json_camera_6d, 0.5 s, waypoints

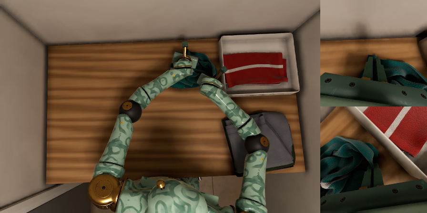R 243 -128 1229, 20 -24 95, 88 47 -6, 3. L 132 -266 1253, 17 -51 84, 97 26 -4, 6. Base. Camera 2025, 0 -14 -99
{"right": {"position": [0.243, -0.128, 1.229], "rotation": [0.432, -0.848, -0.307, 0.881, 0.470, -0.060], "gripper": 0.003}, "left": {"position": [0.132, -0.266, 1.253], "rotation": [0.197, -0.821, -0.536, 0.966, 0.255, -0.037], "gripper": 0.006}, "base": [0.000, 0.000, 0.000]}

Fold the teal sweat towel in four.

{"right": {"position": [0.237, -0.136, 1.171], "rotation": [0.436, -0.848, -0.303, 0.879, 0.473, -0.059], "gripper": 0.000}, "left": {"position": [0.121, -0.260, 1.198], "rotation": [0.202, -0.821, -0.534, 0.965, 0.261, -0.037], "gripper": 0.007}, "base": [0.000, 0.001, -0.001]}
